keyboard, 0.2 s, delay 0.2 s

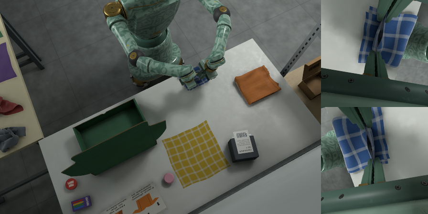R 96 1370 693, 11 97 23, 45 16 -88, 2. L 171 1368 730, -26 96 6, -44 -17 88, 2. Base. Camera 2210, -4 93 37, 100 5 0

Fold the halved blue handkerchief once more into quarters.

R> d3 f5 s1 x2 L> d3 f5 x2
